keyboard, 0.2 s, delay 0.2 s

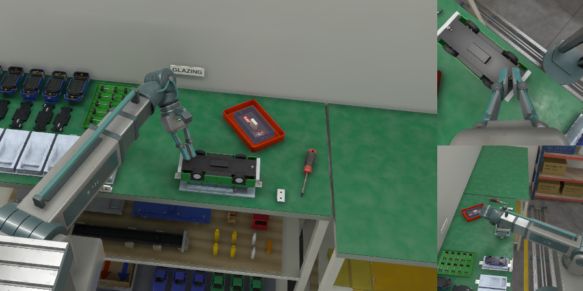R -23 1219 1059, 38 77 -51, -80 0 -60, 8. Base. Camera 1337, 4 74 67, 100 -5 0

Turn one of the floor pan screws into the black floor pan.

> a3 f3 w1 k5 q6 l7 x1
